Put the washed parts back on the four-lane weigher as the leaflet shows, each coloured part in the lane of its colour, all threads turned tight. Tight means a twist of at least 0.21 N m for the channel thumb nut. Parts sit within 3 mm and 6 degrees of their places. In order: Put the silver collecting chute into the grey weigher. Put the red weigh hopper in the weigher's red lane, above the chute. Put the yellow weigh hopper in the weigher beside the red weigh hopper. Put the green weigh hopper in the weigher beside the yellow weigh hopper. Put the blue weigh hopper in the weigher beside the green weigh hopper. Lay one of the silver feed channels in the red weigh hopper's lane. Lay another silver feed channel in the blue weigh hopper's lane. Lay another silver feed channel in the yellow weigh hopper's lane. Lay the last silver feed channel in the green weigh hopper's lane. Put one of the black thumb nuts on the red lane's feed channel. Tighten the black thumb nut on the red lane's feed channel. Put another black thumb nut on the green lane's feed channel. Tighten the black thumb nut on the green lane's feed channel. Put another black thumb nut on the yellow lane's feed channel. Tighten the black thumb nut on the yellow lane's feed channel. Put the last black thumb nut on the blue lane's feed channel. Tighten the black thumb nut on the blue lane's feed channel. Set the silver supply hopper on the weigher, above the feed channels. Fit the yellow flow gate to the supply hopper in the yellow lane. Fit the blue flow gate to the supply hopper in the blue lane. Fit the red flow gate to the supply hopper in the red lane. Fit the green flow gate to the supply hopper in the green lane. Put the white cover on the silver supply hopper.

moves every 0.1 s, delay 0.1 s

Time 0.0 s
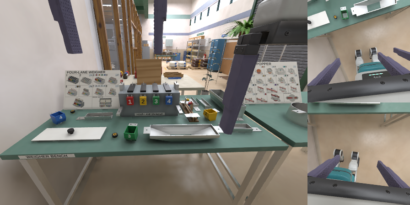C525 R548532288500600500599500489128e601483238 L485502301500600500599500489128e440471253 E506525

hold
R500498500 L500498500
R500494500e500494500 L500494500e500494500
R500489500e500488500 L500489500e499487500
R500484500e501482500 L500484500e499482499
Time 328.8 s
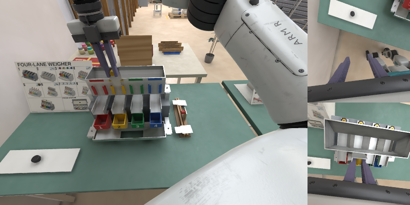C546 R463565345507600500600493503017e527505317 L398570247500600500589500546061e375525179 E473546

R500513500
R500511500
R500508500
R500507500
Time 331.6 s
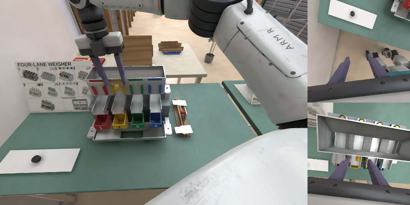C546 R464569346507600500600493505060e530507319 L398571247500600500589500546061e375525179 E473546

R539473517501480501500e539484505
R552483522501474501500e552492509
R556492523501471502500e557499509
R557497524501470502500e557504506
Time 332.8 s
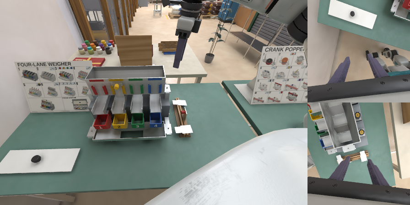C546 R533567374492600503525499597060e590515320 L398570247500600500589500546061e375525179 E473546

R544535517500476501500e520519495
R532546513500482501500e515521497
R519554508500489500500e511520497
R508560503501495500500e507520500
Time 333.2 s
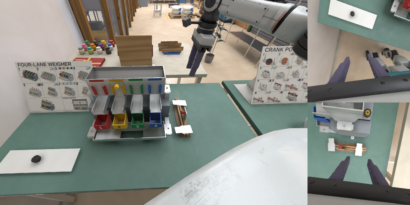C546 R548587380490600499498500600060e596524318 L398570247500600500589500546061e375525179 E473546

R501561501501499500500e503518501
R500562500
R499560500
R499555500
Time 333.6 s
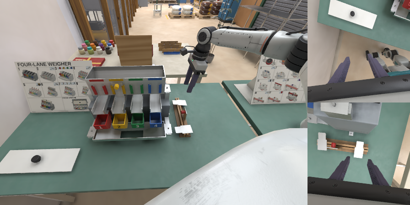C546 R548613380491600500497500600060e596532319 L398570247500600500589500546061e375524179 E473546

R500548500
R500536500e494510504
R500524500
R500511501
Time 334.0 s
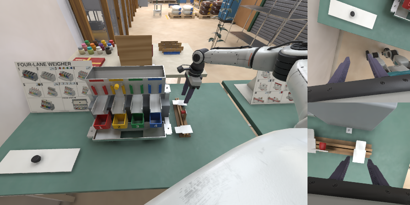C546 R548630380491600500497500600060e594538321 L398570247500600500589500546061e375524179 E473546

hold
hold
hold
R500509500
R500518500500499501500
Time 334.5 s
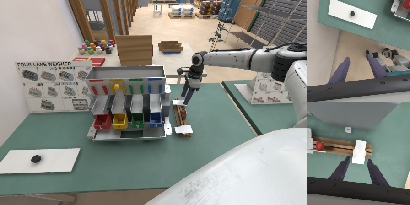C546 R548632380490600500497499600060e593539321 L398570247500600500589500546061e375524179 E473546

R500520499
R500516500500500501500
R499509500
hold
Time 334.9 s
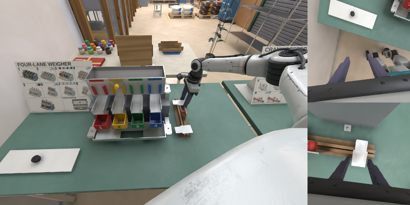C546 R548639380489599500496500600060e592542321 L398570247500600500589500546061e375524179 E473546

hold
hold
R500500500500500500494
hold
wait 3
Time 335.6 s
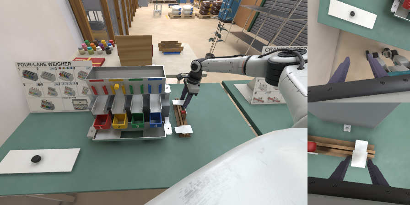C546 R548639380489599500496500600054e592542321 L398570247500600500589500546061e375525179 E473546

R500500500500500500494
hold
R500500500500500500494
hold
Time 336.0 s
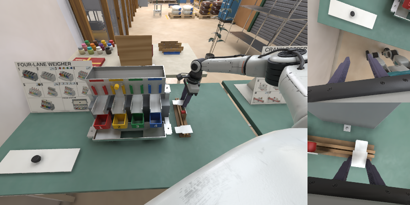C546 R548639380489599500496500600046e592542321 L398570247500600500589500546061e375524179 E473546

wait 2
R500500500499500500494
hold
R500500500
hold
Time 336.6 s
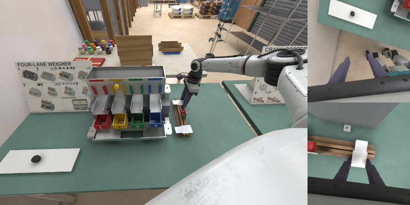C546 R548639380489599499496500600046e592542322 L398570247500600500589500546061e375524179 E473546

R500497500 L500500500500500500496
R500490500
R501482498501501499500
R501474495501504498500 L500500500500500500496
R502467488501509495500 L500500500500500500496
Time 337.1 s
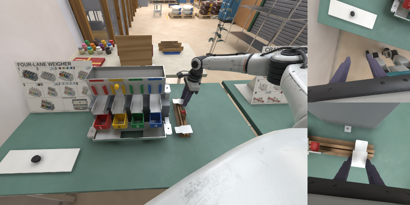C546 R548634379490600500498499600046e595539320 L398570247500600500589500546056e375524179 E473546

R503460478501517490500e512476492 L500500500500500500496
R503456469500522486500 L500500500500500500496
R501455463499524486500 L500500499500500500496
R497456460497524487500 L500500500500500500496
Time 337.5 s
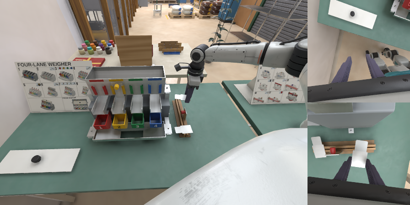C546 R549616369506600503523496597046e599530317 L398571247500600500589500546048e375524179 E473546

R493457458496524487500 L500500500500500500496
R488459455494524488500 L500500500500500500496
R484462453493524490500e482481507 L500500500500500500496
R479465453491524491500 L500500500500500500496
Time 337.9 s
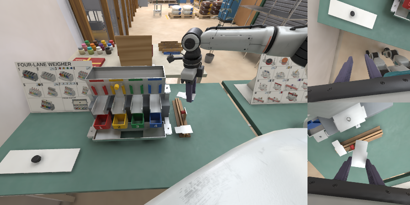C546 R546598350523597493556493583046e594523319 L398571247500600500589500546040e375524179 E473546

R473467453490523492500 L500500500500500500496
R466470455488523494500 L499500500500500500496
R460473456487523496500 L500500500500500500496
R455476458486523497500e471491508 L500500500500500500497
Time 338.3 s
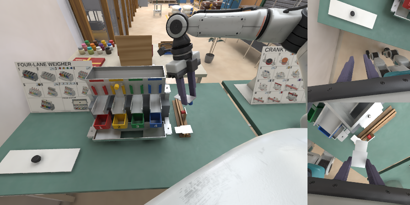C546 R533584331527592470580496560046e583518323 L398570247500600500589500546032e375524179 E473546

R451478462485523498500e471492507
R448479465483523499500e472498507 L504499503501502500500
R445480466482523500500e474503507 L511497509502507500500
R443483468480523501500e475508507 L520494517503513500500
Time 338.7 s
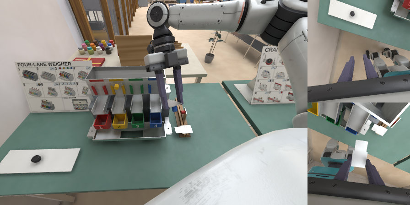C546 R512574315515581444596503530046e571516326 L399570248500600501590500544030e375523180 E473546

R442485470479523501500e478510506 L529491524505518499500
R440489473478523500500e480522507 L537488530506523499500
R438492475478524500500e482538509 L543487534507526500500
R437494477479524501500e489550507 L546486536508528500500
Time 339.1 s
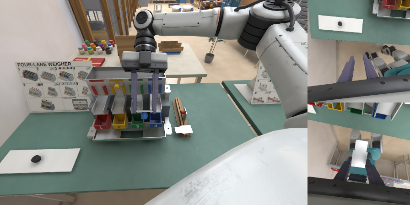C546 R487569302493560420600505495046e561525329 L412566259502600508599497515030e375514193 E473546

R436494479480525502500 L547486536508529499500
R440494482482524503500e495549500 L545486535508528498500
R446495485485522504500e497554497 L543486534508526498500
R457496489488518504500e499543495 L537488530507523499500
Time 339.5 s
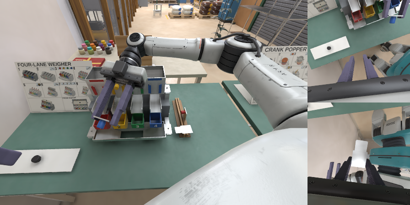C546 R461566293463537415592501461046e558546330 L432560274508598517596497473030e379507210 E473546

R469496492492513504500e499529495 L529491523505518500500
R481497496496508503500e500519496 L522493516504513499500
R491499499498504501500e500509498 L517495512504510499500
Re501504499 L511497509503507499500
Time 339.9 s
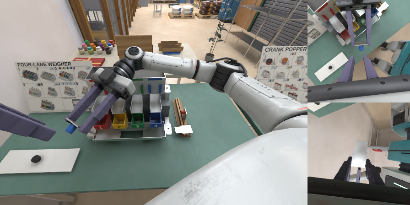C546 R450565290448526419584500446046e558554328 L444556284513597521586499449030e382504219 E473546

L504498504501503500500
hold
L500500500
hold
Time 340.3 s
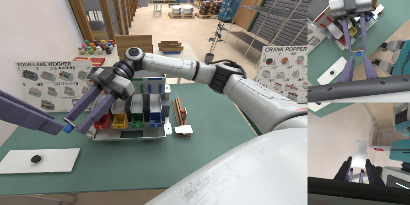C546 R450565290448526419584500446046e558555328 L446555285514597522584500445030e383503220 E473546

L501504501
L501511503
L502517504
L503520505
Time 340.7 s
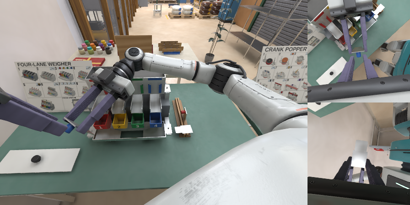C546 R450565290448526419584500446046e558555328 L447560286514597522584500446030e382505222 E473546

L503519504
L503515503
L502509502
L500504501
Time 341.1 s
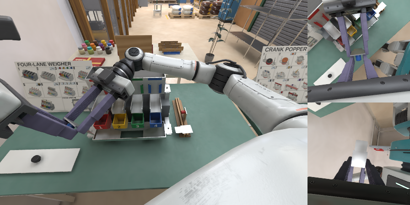C546 R450565290448526419584500446046e558555328 L448566288514597522584500446030e382507224 E473546

Le500497498
L500500500
hold
L500500500499500500500
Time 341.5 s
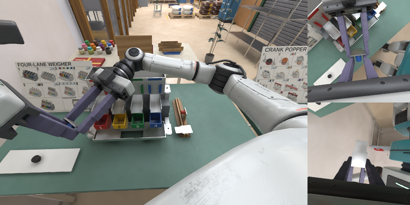C546 R450565290448526419584500446046e558555328 L448567288514597522584500446030e382507224 E473546

L500500500
hold
L500500500500500500494
hold
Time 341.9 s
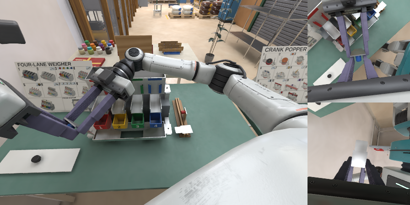C546 R450565290448526419584500446046e558555328 L448567288514597521584500446030e383507224 E473546

hold
L500500500500500500494
hold
L500500500500500500494
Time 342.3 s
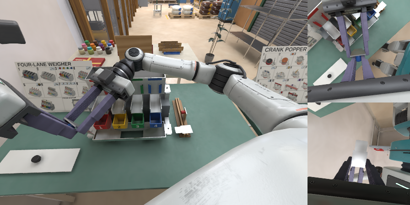C546 R450565290448526419584500446046e558555328 L448567288514597521584500446018e383507224 E473546

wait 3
L500500500500500500494
hold
hold
R500500500500500501513
hold
R500500500500500500500
